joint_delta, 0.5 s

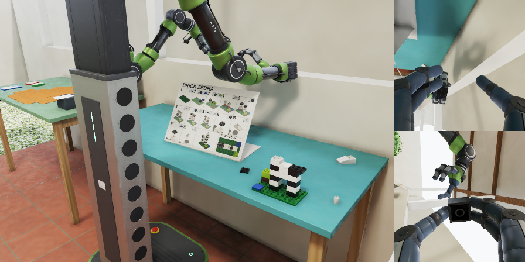R joints 13 24 64 79 -107 -107, 561 -111 382, -21 85 49, -12 -52 84, 25, tips 0 -21 144, 12 22 146, -12 21 147. L joints -14 2 136 -3 -75 -133, 535 56 408, 38 -53 -75, 90 39 19, 50, tips 0 34 145, 12 -33 146, -12 -33 146. Torso joints 727. Base. Camera -692 -1000 581, 68 65 -35, 68 -73 -2

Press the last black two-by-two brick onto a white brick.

R450474515598546520485t500528487i500474489m500475489 L519558433746558410501t500500500i500500500m500500500 B500500500
